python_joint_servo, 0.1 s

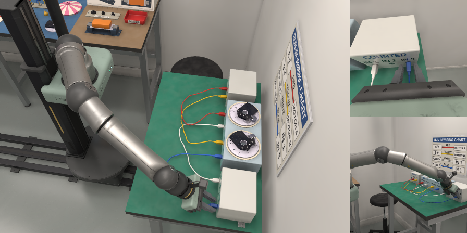R joints 63 72 43 56 -7 29 -53, 684 -487 48, 71 0 -71, 0 -100 0, 27. Torso joints 492. Camera 616 -885 1042, -9 60 -79, 99 16 0
arm.servo_j([1.100, 1.263, 0.742, 0.978, -0.120, 0.501, -0.923])
arm.gripper.move(0.027)
torso.move(0.492)

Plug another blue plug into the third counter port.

arm.servo_j([1.103, 1.256, 0.742, 0.983, -0.119, 0.503, -0.920])
